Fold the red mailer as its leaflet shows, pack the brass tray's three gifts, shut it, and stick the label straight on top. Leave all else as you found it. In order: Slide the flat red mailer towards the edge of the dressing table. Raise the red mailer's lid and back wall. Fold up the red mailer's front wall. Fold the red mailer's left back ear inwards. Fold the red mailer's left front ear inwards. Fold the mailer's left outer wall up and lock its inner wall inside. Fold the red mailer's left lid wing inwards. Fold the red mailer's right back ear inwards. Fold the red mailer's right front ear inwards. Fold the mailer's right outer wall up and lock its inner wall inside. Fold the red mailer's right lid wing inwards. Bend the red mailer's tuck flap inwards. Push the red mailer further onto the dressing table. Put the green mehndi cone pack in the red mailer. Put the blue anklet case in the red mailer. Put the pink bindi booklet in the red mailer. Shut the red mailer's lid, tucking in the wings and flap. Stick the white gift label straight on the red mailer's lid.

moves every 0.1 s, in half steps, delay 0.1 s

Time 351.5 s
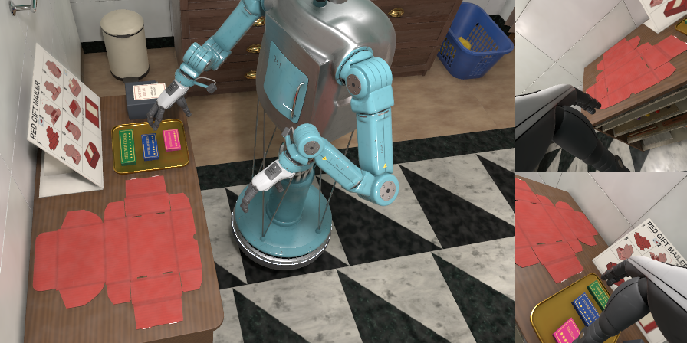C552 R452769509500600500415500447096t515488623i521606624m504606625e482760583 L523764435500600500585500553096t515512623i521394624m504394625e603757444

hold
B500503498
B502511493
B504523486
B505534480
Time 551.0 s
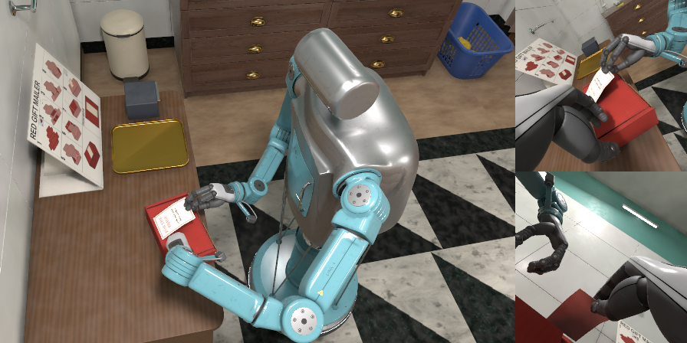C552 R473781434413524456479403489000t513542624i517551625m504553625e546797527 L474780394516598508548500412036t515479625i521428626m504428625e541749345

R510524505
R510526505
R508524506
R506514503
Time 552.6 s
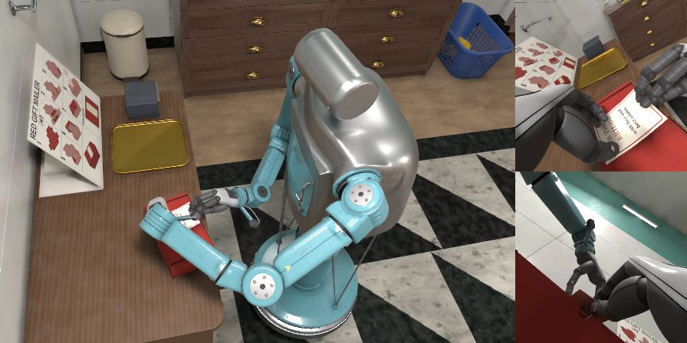C552 R476789436413524456479403489000t513542624i517551625m504553625e547797529 L458787425516598508548499412036t515479625i521428626m504428625e521752365

L500516500
L500516497
L500518500
L500518500
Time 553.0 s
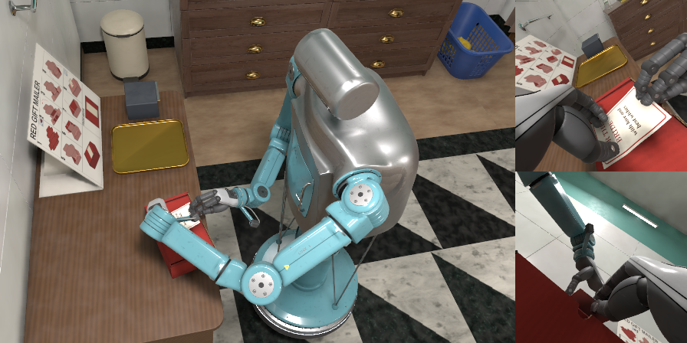C552 R476789436413524456479403489000t513542624i517551625m504553625e547797529 L457790426515598508548500412036t515479625i521428626m505428624e521754367

hold
Lm499498502
Lm499497503
Lt500499500
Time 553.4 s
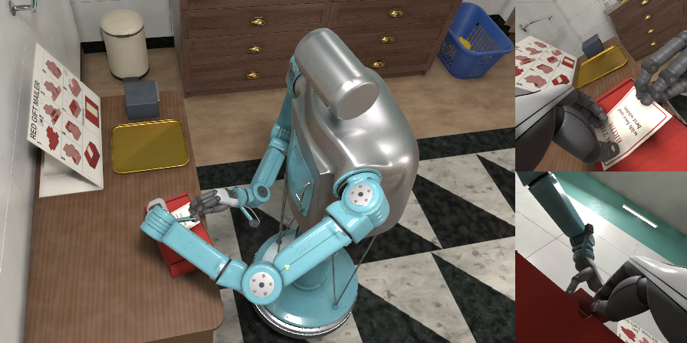C552 R476789436413524456479403489000t513542624i517551625m504553625e546797528 L457790426515599509548501412036t515479625i521428626m504430624e521754367

Rt501514495i503487495m500497499 Lm499496503
Rt500505499i501496499m500499500 Lm499495503
Rt500499500i499500500m500501500
R500500500501500499500t499499500i498501500 Lm499494504
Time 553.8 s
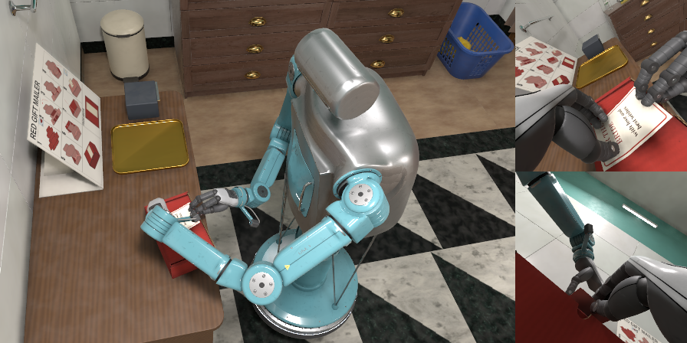C552 R476788436413524456479403489000t513541624i518552626m504553625e546797529 L457790427514599509548501412035t515479625i521428626m504430624e521754367

Rt500498500i499502500m500502500
Rt500498500i499502500m500503500 Lm499493504
Rt501494500i499510501m500506500 L502516496m499492503
Rt502490499i501512500m500509500
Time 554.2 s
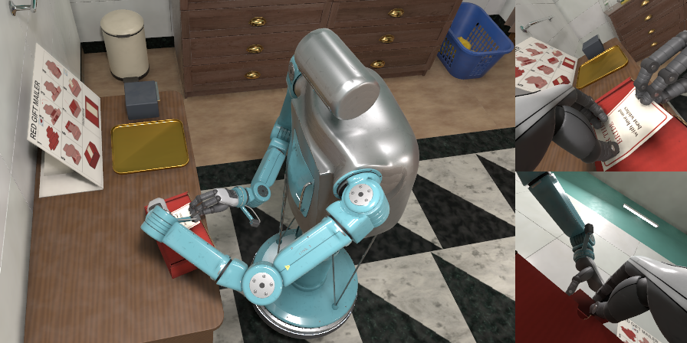C552 R476788436414525456478403489002t513538624i516554626m504556625e547797529 L457790427514599509548501412035t515479625i521428626m504430625e521754367

Rt502489499i503508499m500506500 Lm499491503
Rt503491499i503503499 Lm499491503
Rt502491500i503500499 Lm499490503
Rt502492501i502500500
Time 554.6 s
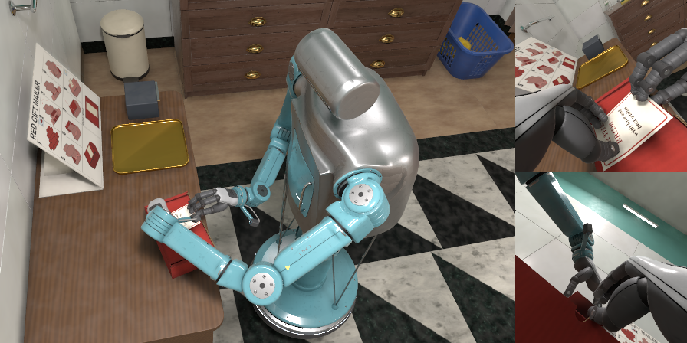C552 R476788436413524456478403489016t514532623i519564625m504563625e547797528 L457790426514599509548501412035t515479625i521428626m504430625e521754367

Rt502491501
R501508499t502491502 Lm499490504
R501506499 Lm499489504
R501504499t502490502
R500502497t502491502
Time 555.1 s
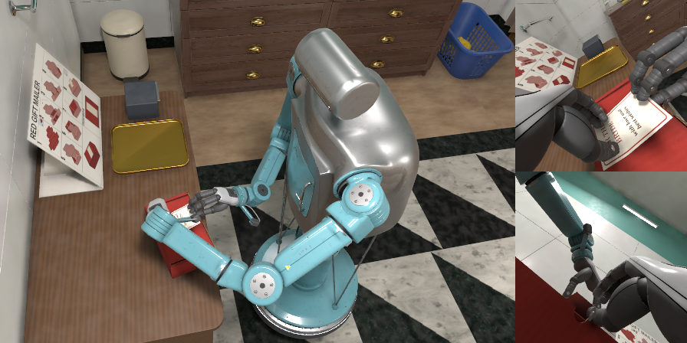C552 R476787436413524456478403489018t515531623i521564625m504563625e547797529 L457790426514599509548501412035t515479625i521428626m504429625e522754367

R500500497t502491502 Lm499488504
R500498497
Rt502494502
R499502499t503497501 Lm499487504
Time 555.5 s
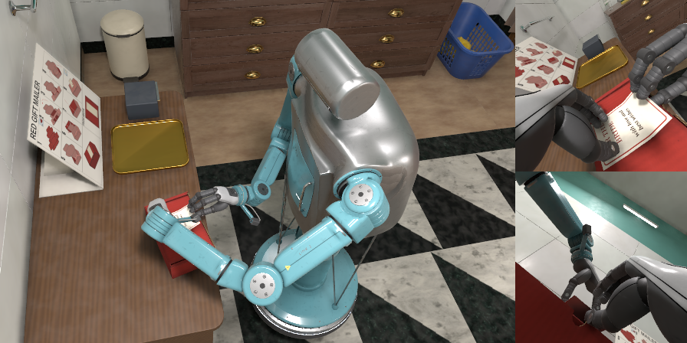C552 R476786436413524456478403489023t515525625i521564625m504563625e547797529 L457790426514599509548501412035t515479625i521428626m504429625e522754367

R499502499
R499502499t503500500
R506502503 Lm499487504
R515502508t500501500 Lm499487504
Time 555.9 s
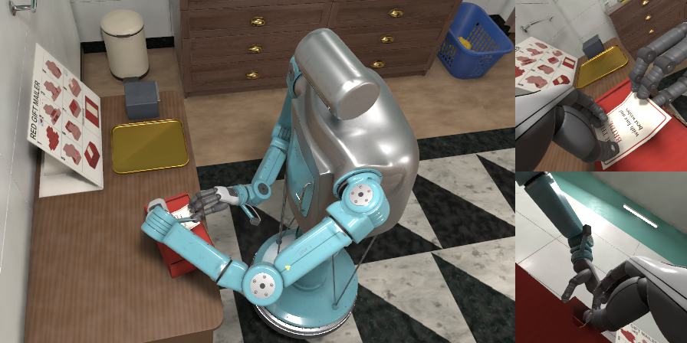C552 R476786436414525456478403489023t517525625i521564625m504563625e548797529 L457790426514599509548501412036t515479625i521428626m504428625e522754367

R518500511t499502500e507498513
R518500511t498504499
R518500511t498504499
R517498509500502497500
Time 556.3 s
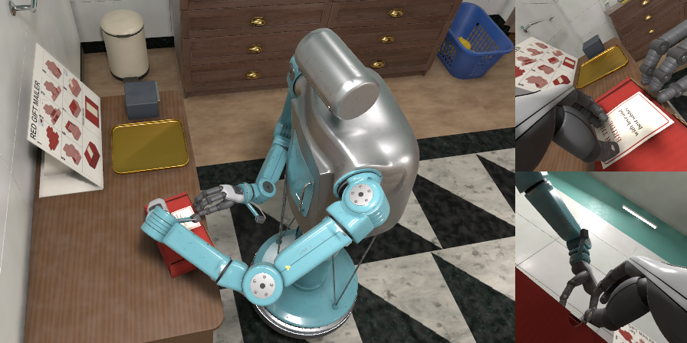C552 R481786438414525456478403489021t516528625i521564625m504563625e549797531 L457790426514599509548501412036t515478625i521428626m504428625e522754367

R507488505506500486500 Lm499487504
R494476500514500474500e552502482
R480476494515500469500e542502466
R468486486515498469500e511502459
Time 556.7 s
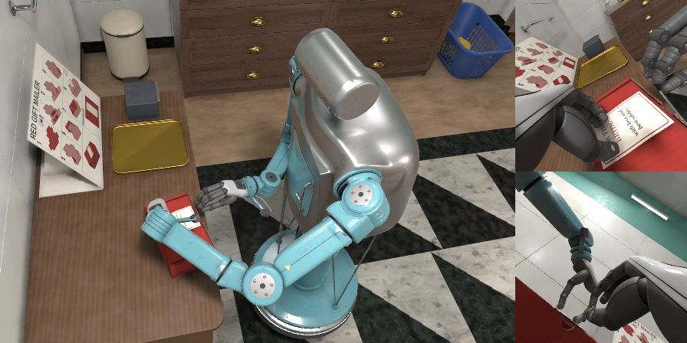C552 R482783439417538459466408483019t515530624i521564625m504563625e557797531 L457790426514599509548501412036t515478625i521428626m504428625e522754367

R461496482515498469500e470504462
R460504480515500467500e437504471
R467516482517500465500e424500480
R476524486517498468500e430494489 Lm500487504
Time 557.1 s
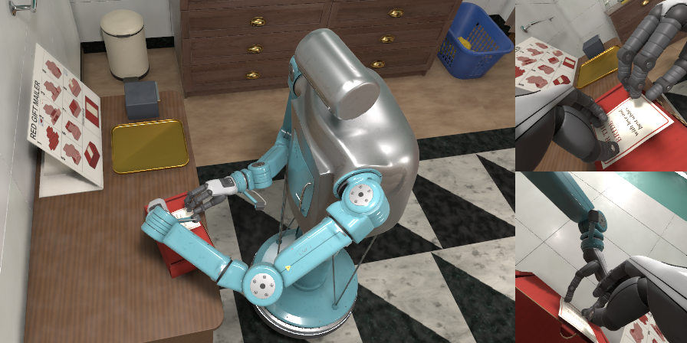C552 R474783435429561464446420473019t515530624i521564625m504563625e552798523 L457790426514599509548501412036t515478625i521428626m504427625e522754367

R489524494512498481500e453494500
R496520498e476498509
R500518500e487498512
R499516501e488498511 L501514499m499487504
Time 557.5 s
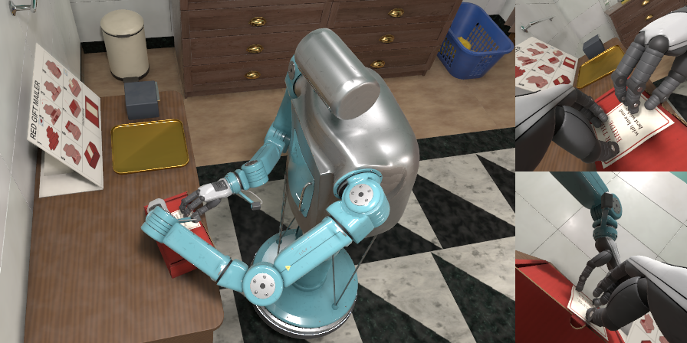C552 R473788434437571468437429467019t515530624i521564625m504563625e542797522 L457790426514599509548501413036t515478625i521428626m505428625e522754367

L503492494
R494508500 L508468488
R485506492 L518452464m499494501
R478504488t500495502 L531450439m500508497
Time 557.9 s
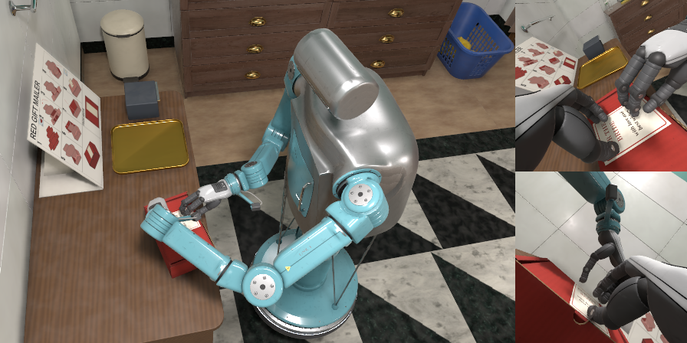C552 R472789434437571468437429468015t515534623i521564625m504563625e540797524 L458786424515599508548500412042t515478625i521428626m504415629e522753366

R472502485 L540458425m501512497
R469504485t499494502 L544468427m501510497
R467504485 L548476425e550484442
R464504484t499493501 L551480425
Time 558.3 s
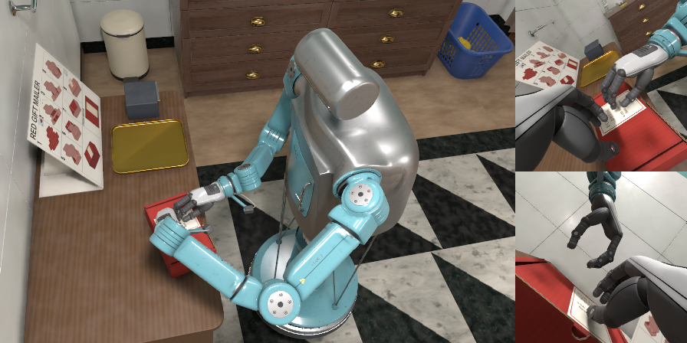C552 R467789431437571468437429468015t515533624i521564625m504563625e536796521 L467777409515599508548500412036t515478625i521428626m504427626e529750355

R461506482t499492501 L552482424
R461506482 L548486431
R461506482 L530492456
R461506482t500492502
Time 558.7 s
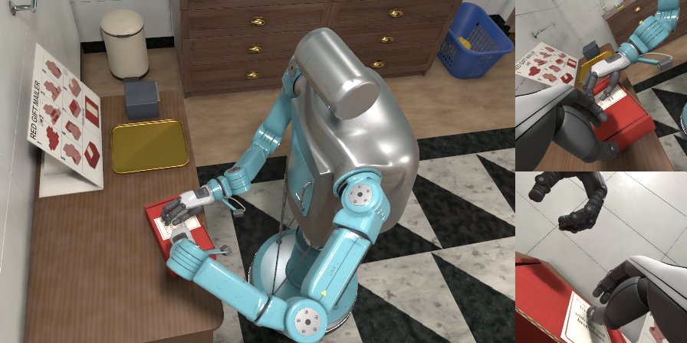C552 R460788427437571468437429468017t515532624i521564625m504563625e531794517 L478773394515599508548500413036t515478625i521428626m504428625e542747343

R460506483
R464508484t500492502 L497502500
R476508489
Rt499491501
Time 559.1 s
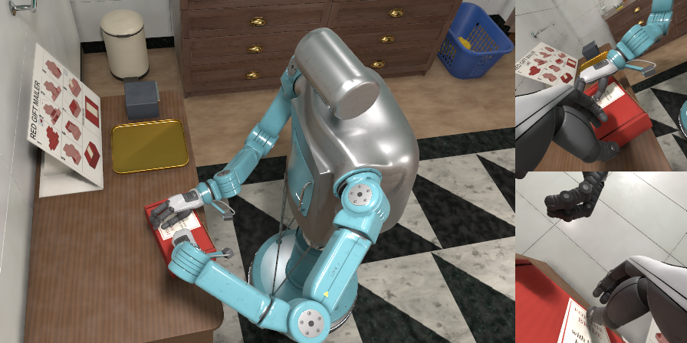C552 R453788424437571468437429468017t515532624i521564625m504563625e525792513 L478773393515598508548500412036t515478625i521428626m504428625e543747342

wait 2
Rt499491502
hold
R497498500t499484501i500506500m500507500 Lt500506500i500495500m500495500
R497476500t499476500i500512500m500512500 Lt500511500i500489500m500489500
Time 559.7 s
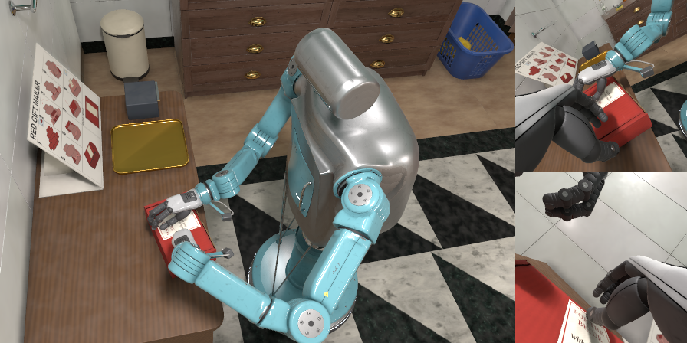C552 R452788423437570467437429468018t515531624i521564625m504563625e525791512 L478773393515598508548500412036t515478625i521428626m504428625e543747342

R497454517499500501500t500470498i500516500m500516500 Lt500511500i500489500m500489500
R496442542494500508500t500472497i500515500m501515500e479496539
R493446566494500514500t500495499e473494571
R493458578492500515500t500507501e470486591
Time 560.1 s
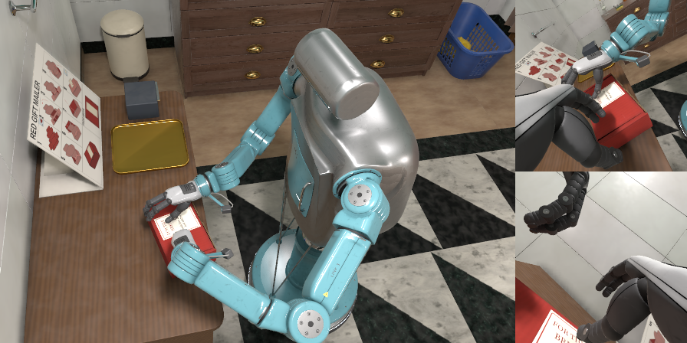C552 R451779427435569467439427469064t515501624i521580625m504580625e521791516 L478773393515598508548500412058t515489625i521416626m504416625e543747342

R491472585491500517500t500511501e488486596
R491486587491500519500
R491494590489500521500 L500500500
R491496593489500521500
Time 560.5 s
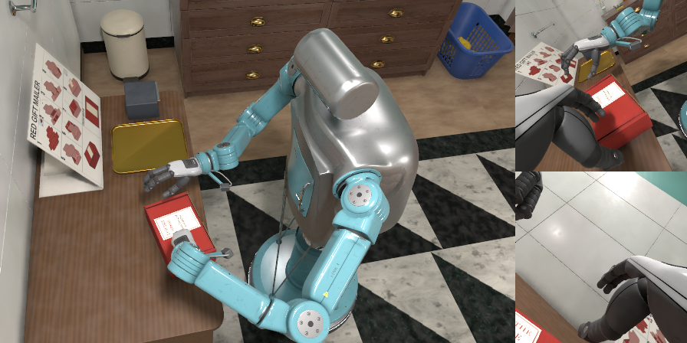C552 R449772445428558463449418474061t515508624i521584625m505584625e519788535 L478773393515598508548500412059t515490625i521416626m504416625e543747342

R493498572492500515500
R497500532
hold
hold
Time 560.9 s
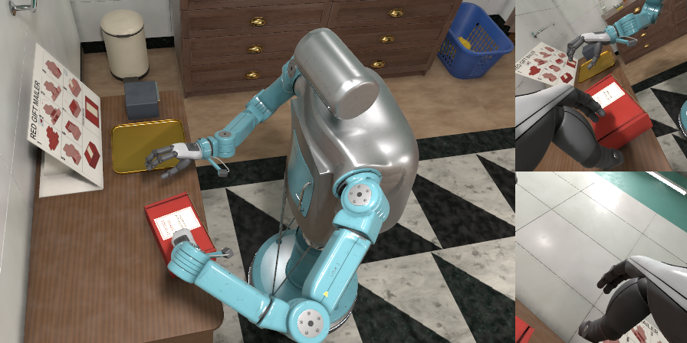C552 R448771459422548459458412478061t515509624i521584625m505584625e526787549 L478773393515598508548500412059t515490625i521416626m504416625e543747342

hold
hold
R500500500
hold
